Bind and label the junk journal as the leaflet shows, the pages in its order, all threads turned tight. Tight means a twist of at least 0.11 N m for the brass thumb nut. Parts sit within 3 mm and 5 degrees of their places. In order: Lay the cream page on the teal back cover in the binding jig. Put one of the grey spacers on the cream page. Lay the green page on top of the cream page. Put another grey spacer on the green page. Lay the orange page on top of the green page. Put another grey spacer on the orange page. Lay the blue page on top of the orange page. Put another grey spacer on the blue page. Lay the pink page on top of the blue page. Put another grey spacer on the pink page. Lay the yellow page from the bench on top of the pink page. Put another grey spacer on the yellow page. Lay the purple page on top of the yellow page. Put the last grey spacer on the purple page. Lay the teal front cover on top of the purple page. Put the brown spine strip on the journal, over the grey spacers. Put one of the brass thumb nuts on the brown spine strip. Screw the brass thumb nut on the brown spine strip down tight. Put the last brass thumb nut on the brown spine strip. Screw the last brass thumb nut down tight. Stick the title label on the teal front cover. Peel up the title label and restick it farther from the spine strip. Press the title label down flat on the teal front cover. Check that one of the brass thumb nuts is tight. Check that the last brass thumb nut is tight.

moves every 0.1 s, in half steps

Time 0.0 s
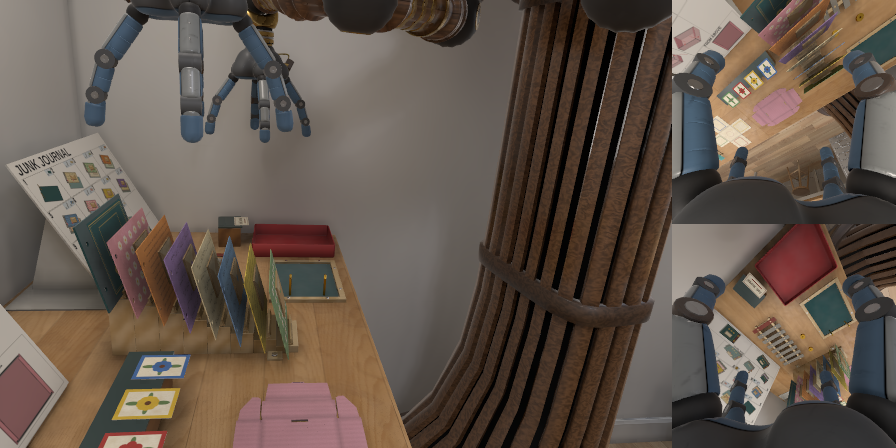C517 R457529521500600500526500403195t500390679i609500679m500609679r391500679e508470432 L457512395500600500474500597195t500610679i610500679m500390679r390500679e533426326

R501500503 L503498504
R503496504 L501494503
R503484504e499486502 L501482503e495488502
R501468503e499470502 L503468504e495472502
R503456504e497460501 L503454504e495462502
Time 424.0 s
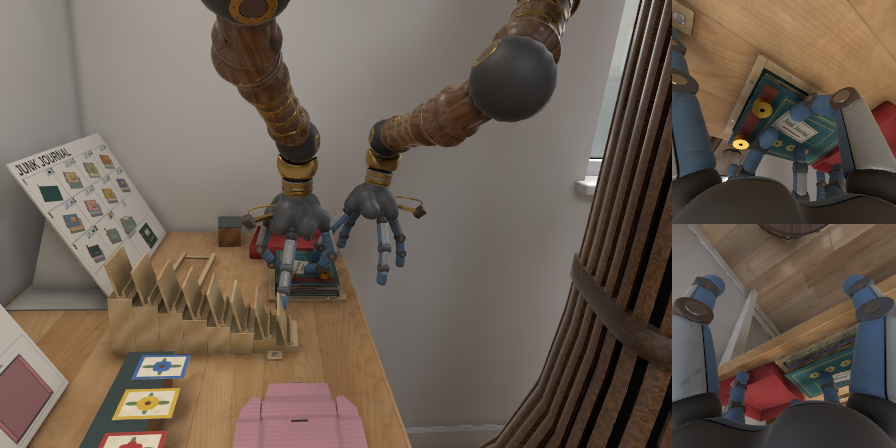C517 R520598502486599494408485463195t500390679i610500679m500611678r390500679e559495412 L484597475501599512400500510030t500524663i646500658m500475663r357500660e477473378

Lt500499498i498500501m500504497r499500499
Lt500496496i494500505m500508494r503500502
Lt500493496i492500506m500510494r507500505
Li492500506m500509494r507500506
Li492500506m500510494r505500503
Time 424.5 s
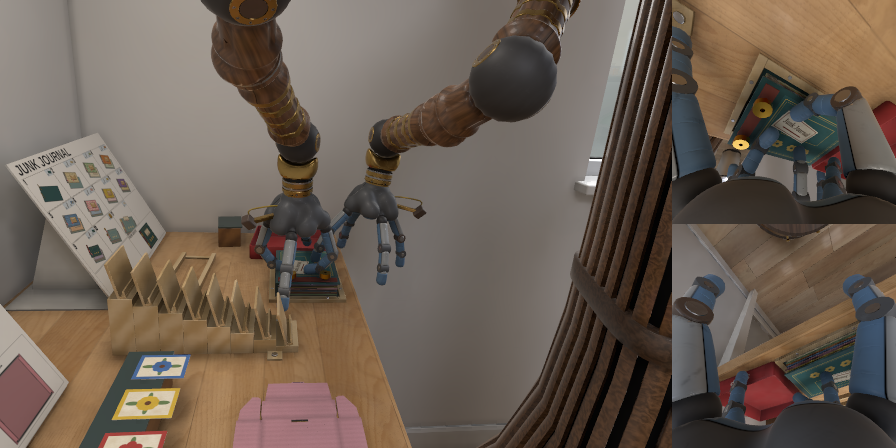C517 R519598502486599494408485463195t500390679i610500679m500611678r390500679e559495412 L484597475501599512400500510030t500525662i637500665m500476662r367500669e477473378

Rm499491504 Li492500506r502500501
Li492500505r503500502
Rm499490504 Li492500505r507500504
Li492500505
Li492500505
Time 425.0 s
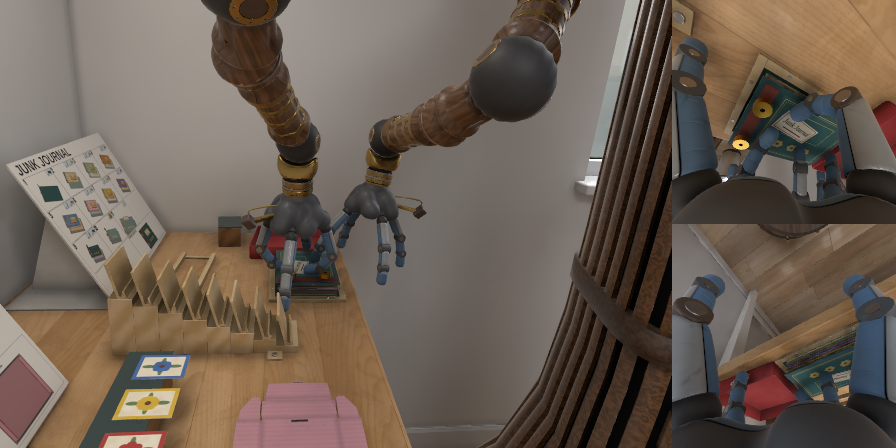C517 R520598502486599494408485463195t500390679i610500679m500611679r390500679e559495412 L484597475501599512400500510030t500525662i626500672m500476662r375500673e477473378

Li491500504r505500502
Li494500503r505500502
Rm500490503 Li495500502r505500502
Lr505500502
Rm500490503 L503500499
L503498499
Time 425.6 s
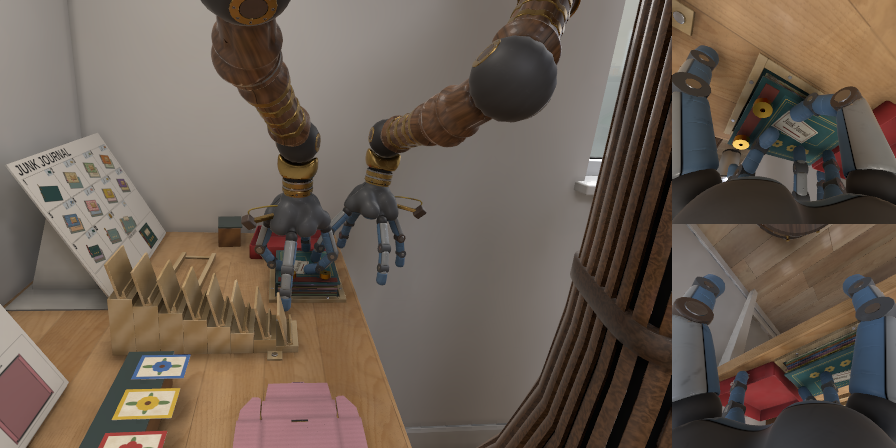C517 R519598502486599494408485463195t500390679i610500679m500610679r390500679e559495412 L484597475501599512400500510030t500525662i616500677m500476662r383500676e477473378

L502496501
Rm499489504
L502498501i499500501m500510494
Lt500496498m500506497r501500501
Lt500497498m500504498
Li501500499r499500500
L502498501i502500499r498500499
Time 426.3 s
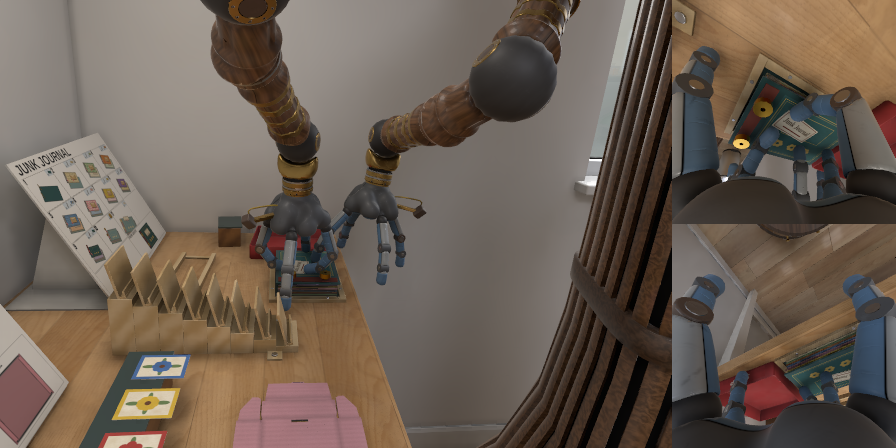C517 R519598502486599494408485463195t500390679i610500679m500610679r390500679e559495412 L484597475501599512400500510030t500525662i616500677m500476662r384500677e476473378

L502496501
hold
L502498501
hold
hold
L502498501i501500499r499500499
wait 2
L502496501
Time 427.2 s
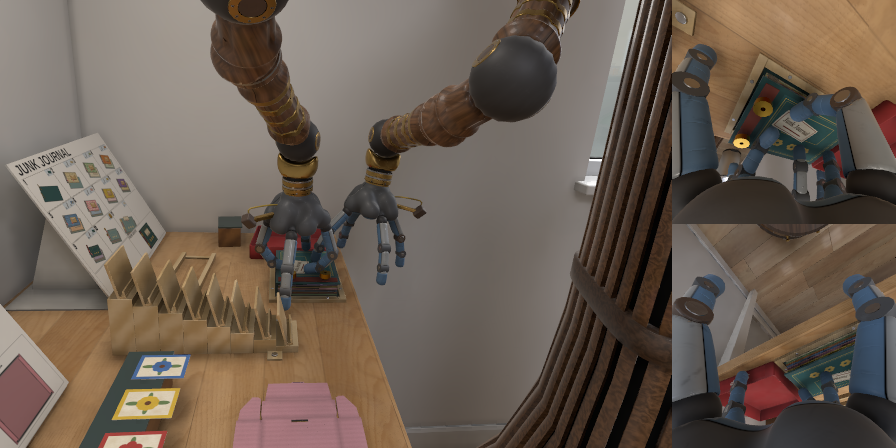C517 R519598502486599494408485463195t500390679i610500679m500610679r390500679e559495412 L484597475501599512400500510029t500525662i618500676m500476662r382500676e476473378

Rm500489505
hold
Rm500488504 Lt500498499i499500501m500504498r501500501
Lt500501502i527500482m500499502r472500482
Lt500501502m500499502r473500483
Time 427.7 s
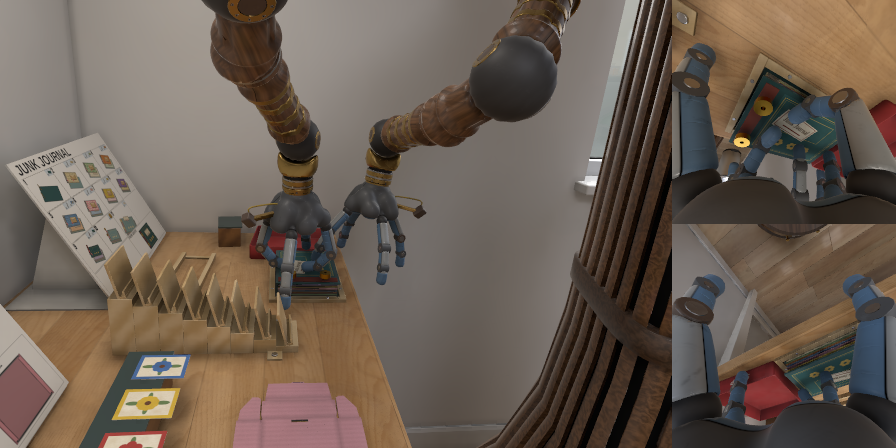C517 R519598502486599494408485463195t500390679i610500679m500610679r390500679e559495412 L484596475501599512400500510021t500522661i624500673m500481660r375500673e476472378

L502498501t500501502m500498503r479500485
L502490501t500499500i507500495m500502500r494500495
L502482501498500499500t500499501i503500498m500499501r498500498
hold
hold
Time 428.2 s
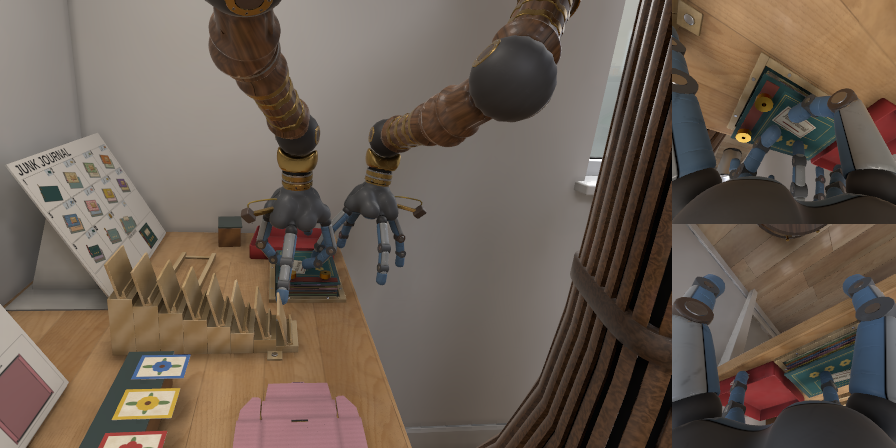C517 R519598502486599494408485463195t500390679i610500679m500610679r390500679e559495412 L484594475502599512400501510023t500522663i646500657m500479662r356500659e476471378

R502500501500500500500 Lr497500497
L502498501
Rm500493502
Rm500495502
Rm499496501
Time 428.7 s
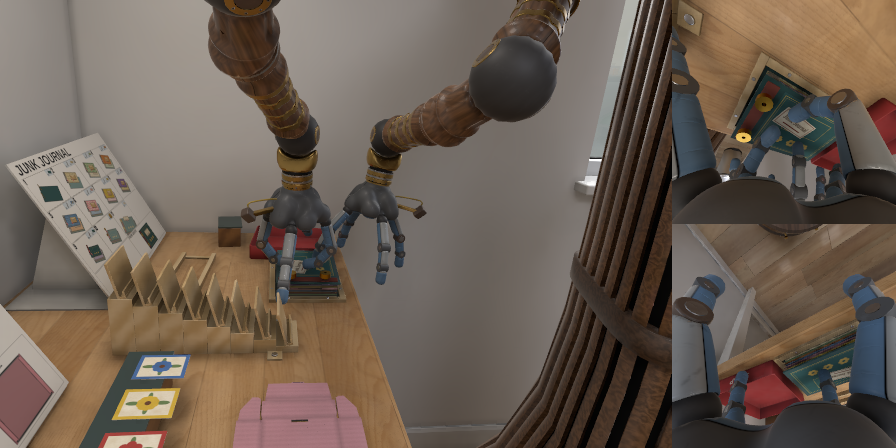C517 R519598502484599494409483463195t500390679i610500679m500605681r390500679e559495412 L484594475502599512400501510024t500522663i646500657m500479663r357500660e476471378

Rm499497501
Rm500497501 L502496501
Rm500498501 L499490502499500497500
R504504502503500495500m500498501 L499490502499500493500
R504504502504500493500m500499500 L497496501498500490500
R504504502502500492500 L497500501497502488500
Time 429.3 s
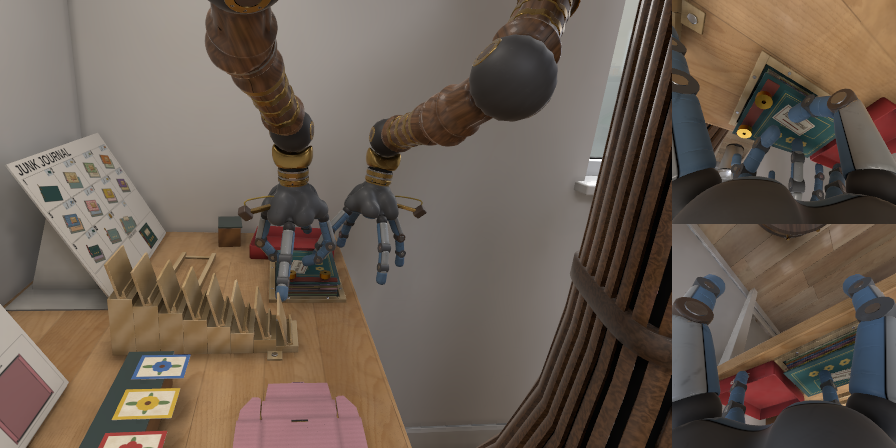C517 R519598502486599495409485463195t500390679i610500679m500608680r390500679e559495412 L484593475506599511401505510024t500522663i646500657m500479663r357500660e476470378

R504506502m500498501 L496500503497502488500
R504508500502500492500m500498501 L496500503497500488500
L499500502499500488500
L497502501498500490500
R502506501504502493500 L497502501496500489500
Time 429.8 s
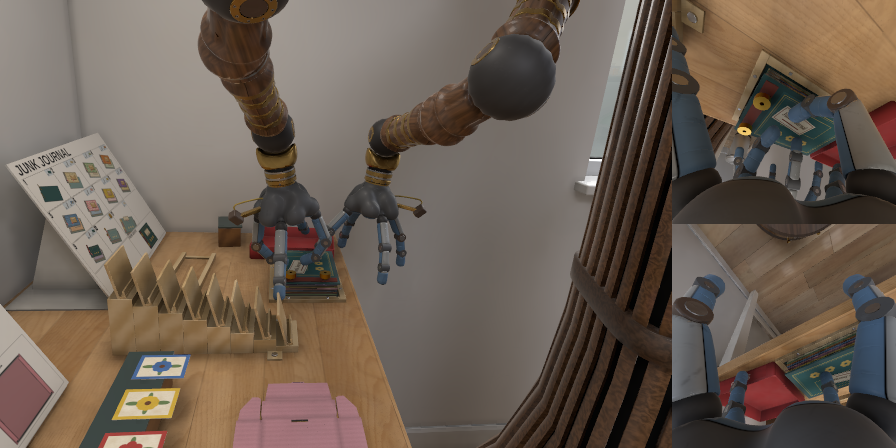C517 R520598502487599495408486463195t500390679i610500679m500611678r390500679e558495412 L483593475518598509402517510024t500522663i646500657m500478663r357500660e476473379

R502506501 L497500501497502488500
L496498503499502488500
Rm499495502 L496500503498500490500
L499500502496500489500
L499500502499500488500
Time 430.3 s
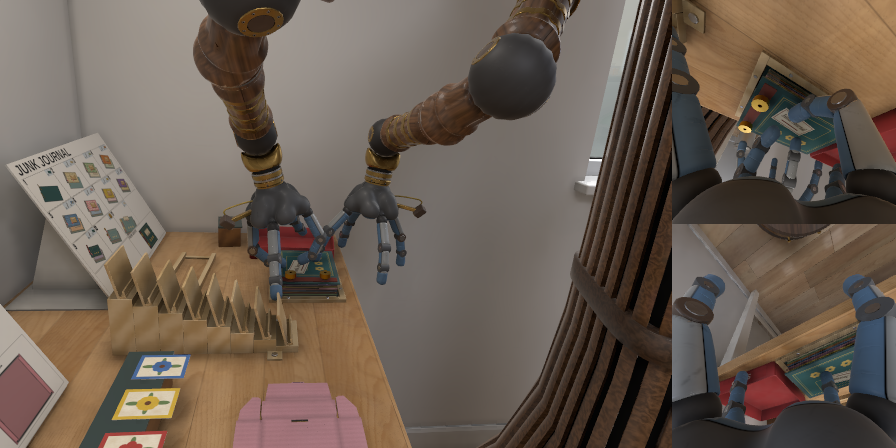C517 R520598502487599495408486463195t500390679i610500679m501610678r390500679e558495412 L482593475529596506405528511024t500522663i646500657m500478663r357500660e478476381

L497500501499500488500
L497502501498502490500
Rm498495502 L498504504498502490500
L499506502499500493500
L500508500
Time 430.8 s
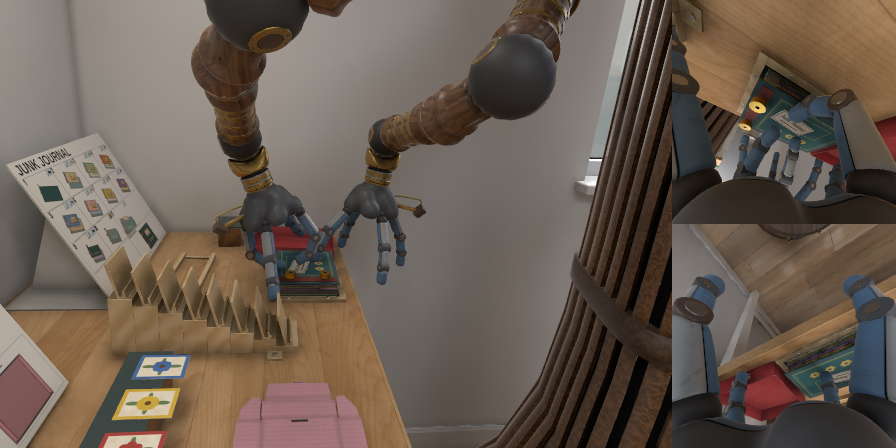C517 R520598502487599495408486463195t500390679i610500679m500610678r390500679e558495412 L482594476537593505408537511024t500522663i646500657m500478663r357500660e479479383

L500508500
R503508499502500492500
hold
Rm499495503 L502500501498500499500
Rm499494503
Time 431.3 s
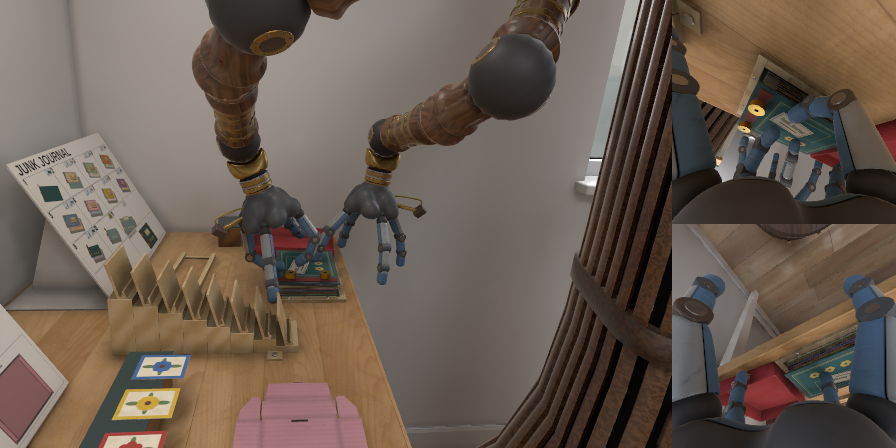C517 R520598502487599495408486463195t500390679i610500679m500611679r390500679e558495412 L482595476538592505408537511023t500521662i646500657m500478663r357500660e479480384

hold
L504502502t500502501
L504504502
Rm500494502
hold
Lt500503502
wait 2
L503504499t500503503
Rm500493502 L502506501
hold
Rm500493503 L504506500t500504504
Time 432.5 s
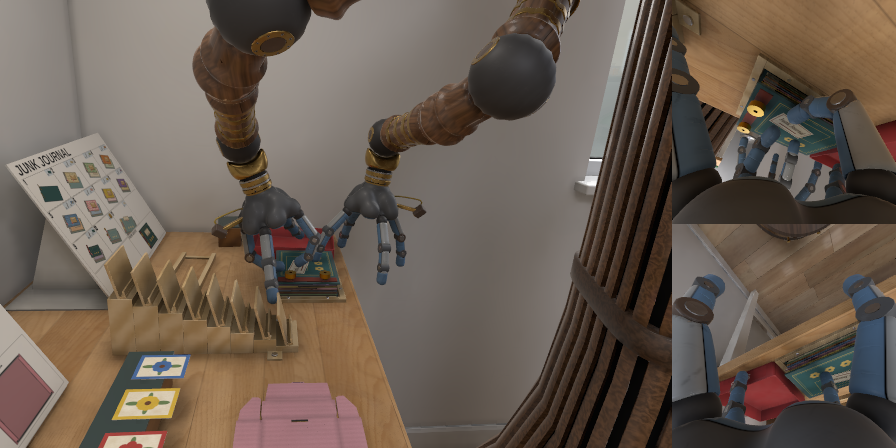C517 R520598502487599495408486463195t500390679i610500679m500610678r390500679e558495412 L481595476537593505408537511022t500520661i646500657m500478663r357500660e480480384

Lt500505504
hold
Lt500506504
Lt500506505
Rm500492503
L504502500500500500500t500506505
L504500500501500503500
L504498500500500504500t500506504
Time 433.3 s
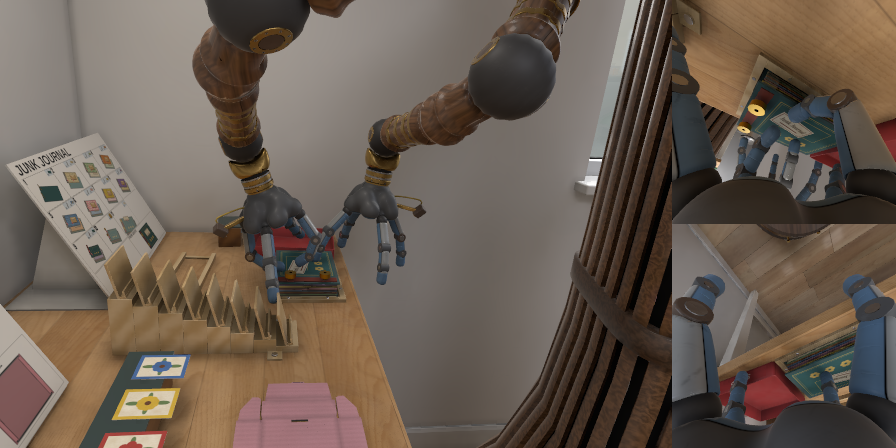C517 R520598502487599495408486463195t500390679i610500679m500610679r390500679e558495412 L482595476536593505407535511024t500522663i646500657m500478663r357500660e479479383

L503498499500500504500
L501498498500500504500
L501500498500498504500
Rm500491503 L504500497500498504500t500502502
L504502497500500504500t500501501
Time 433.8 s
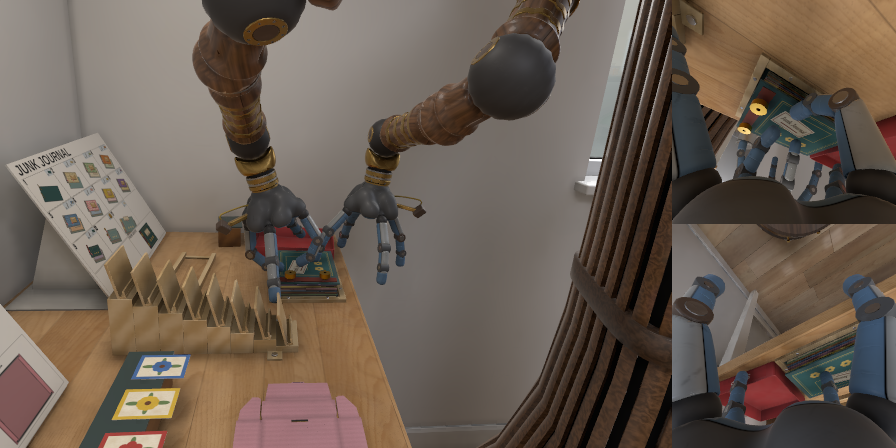C517 R520598502487599495408486463195t500390679i610500679m500610679r390500679e558495412 L482594475532595506405531510027t500525665i646500657m500478663r357500660e478477382

L504502497501500507500t500500501
L503500499501500507500t500499500
L503500499500500504500
L503500499500500504500t500499499
L503500499501498507500t500498498
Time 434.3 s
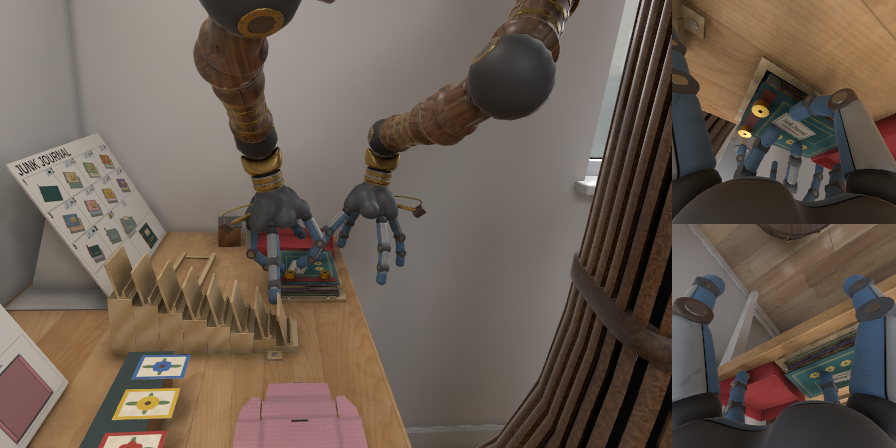C517 R519598502487599495408486463195t500390679i610500679m500610679r390500679e558495412 L482595474526596506404525510026t500524665i646500657m500478663r357500660e478475381

L503500499501498507500
L504502497500500504500
Rm500491504 L503502499500500504500
L502504501
L502504501
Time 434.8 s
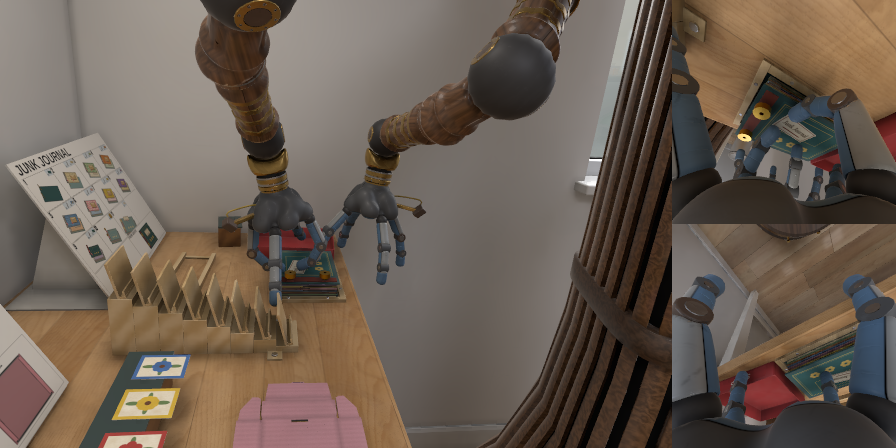C517 R520598502487599495408486463195t500390679i610500679m500610679r390500679e558495412 L482595474521597507403521510024t500522663i646500657m500478663r357500660e477474380

hold
Rm500490503
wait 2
L504500500
L506500501
L508500502
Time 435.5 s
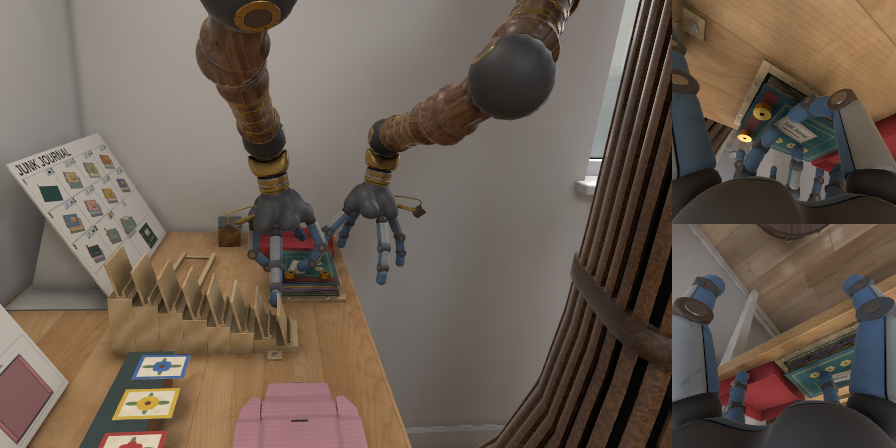C517 R519598502487599495408486463195t500390679i610500679m500610679r390500679e558495412 L482596474521598507403520510024t500522663i646500657m500478663r357500660e477474380

L508500502
L506500501
L504500500
L504500500
L506500501i499500501
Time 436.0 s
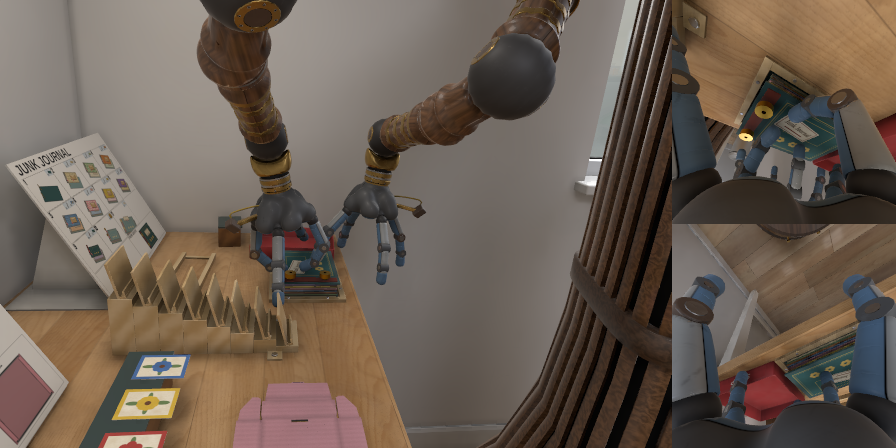C517 R519598502487599495408486463195t500390679i610500679m500610679r390500679e558495412 L483596474521598507403520510024t500522663i646500657m500478663r357500660e477474380

L506500501
L506502501
L506502501
hold
Lt500499500i499498500
hold
Li501498498
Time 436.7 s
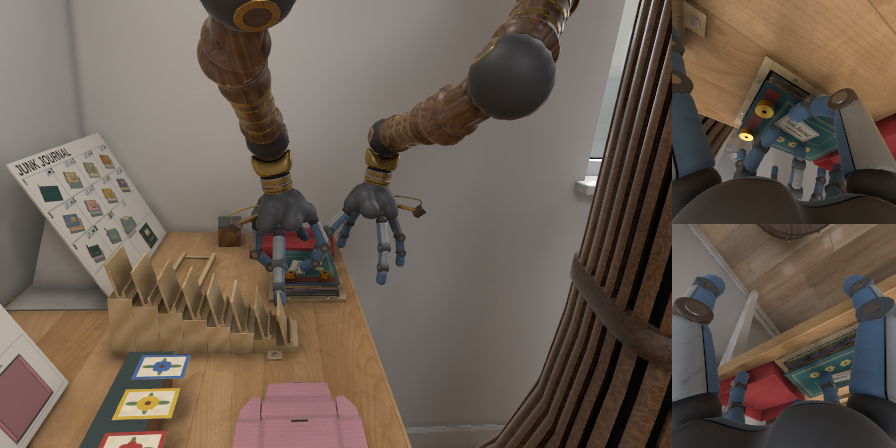C517 R519598502487599495408486463195t500390679i610500679m500610679r390500679e558495412 L484596474521598507403520510024t500522663i644499659m500478663r357500660e477474380

L506500501i502500498
L509500500
Lt500498500i499501502
Rm500491504
L508500502t500497499i500501500
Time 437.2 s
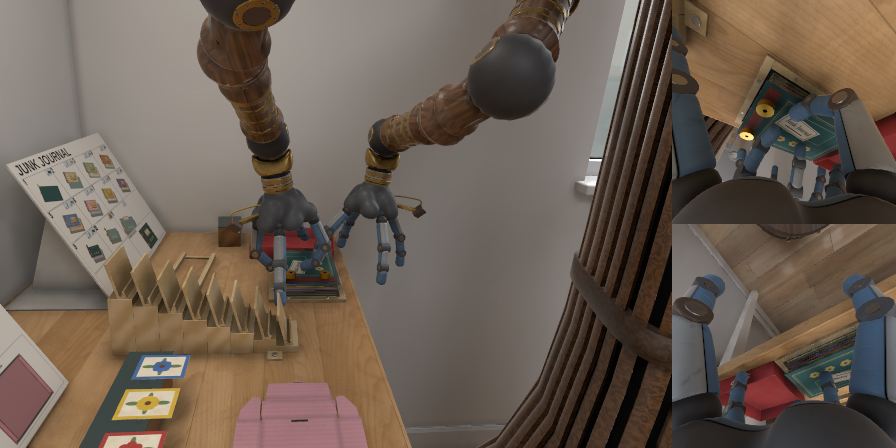C517 R519598502487599495408486463195t500390679i610500679m500610679r390500679e558495412 L484596474521598507403520510025t500523664i645500659m500478663r357500660e477474379

L509498500i502500499
Lt500496498i502500498
hold
L506498501t500495497
hold
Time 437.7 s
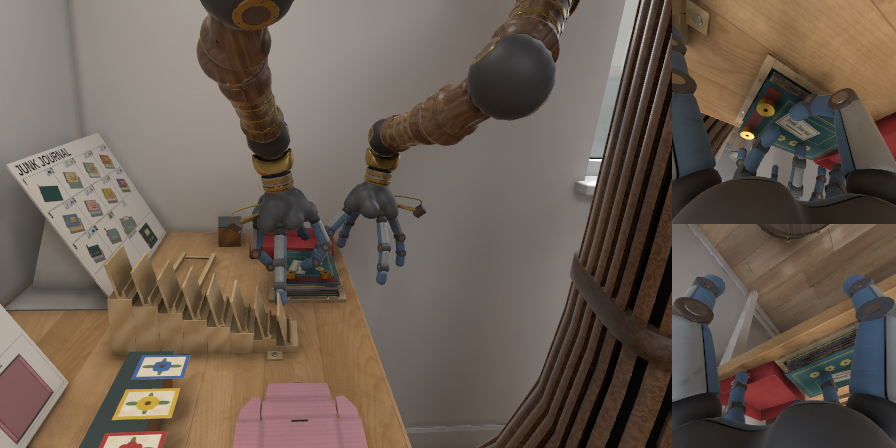C517 R519598502486599495408485463195t500390679i610500679m500610679r390500679e558495412 L484595474521598507403520510026t500524665i644500659m500478663r356500660e477474379

Lt500494496
Rm499491503 Li503500497
Lt500494495
Lt500494495
L508498502t500493495i503500497
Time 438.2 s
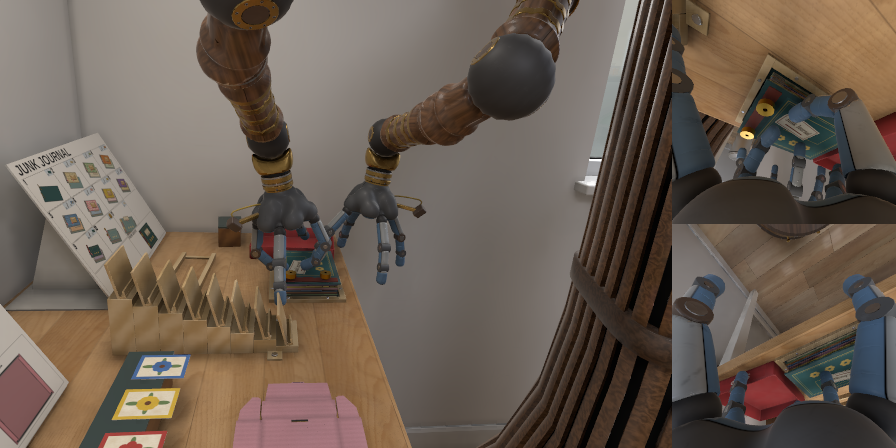C517 R519598502486599495408485463195t500390679i610500679m500609679r390500679e558495412 L484595474521598507403520510024t500522662i645500658m500478663r356500660e477474379

hold
Rm499491502 L509500500t500496498
L504498500t500502502i501499499
Lt500504503
Lt500504503i501499500
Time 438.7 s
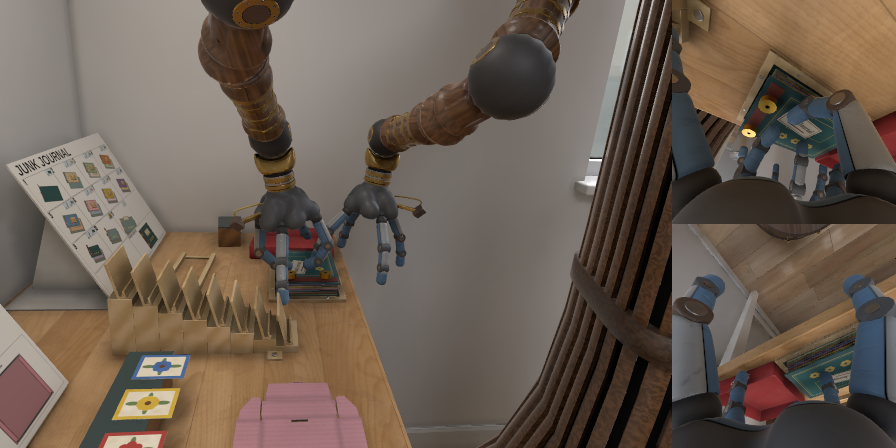C517 R519598502487599495408486463195t500390679i610500679m500610678r390500679e558495412 L485595474521597507403521510022t500520661i645500658m500478663r356500660e477474379

hold
Rm500491504 Li502500499
Li503500498
Lt500503500i504500497m500498500
L500496500499500502500
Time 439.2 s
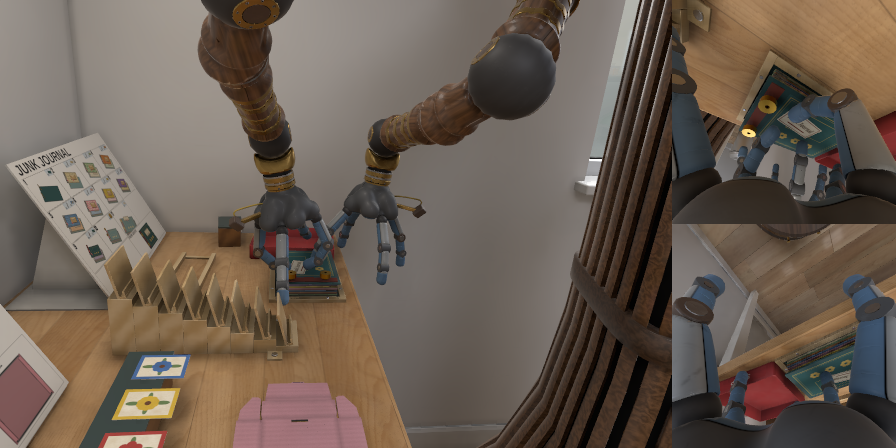C517 R520598502487599495408486463195t500390679i610500679m500610678r390500679e558495412 L485595474521597507403520510026t500523663i645500658m500478663r356500660e477474379

L499494502500500504500m500497500
Rm499490504 L499494502501500507500t500505500i504500496m500494500
L501496503501500507500i504501496
L502498501501498507500
L504500502503498508500
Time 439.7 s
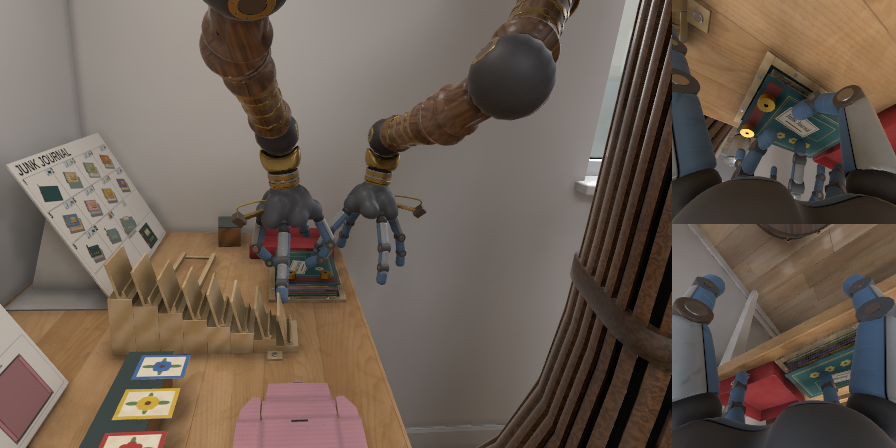C517 R520598502487599495408486463195t500390679i610500679m500610679r390500679e558495412 L484594474515599508401514509037t500528663i647500657m500472663r356500660e476472379

L504502502503500508500i504500496
L504502502503500508500
Rm500490504 L501500503504500506500i504500496
L502500501504500506500i504500496
L502502501503498508500
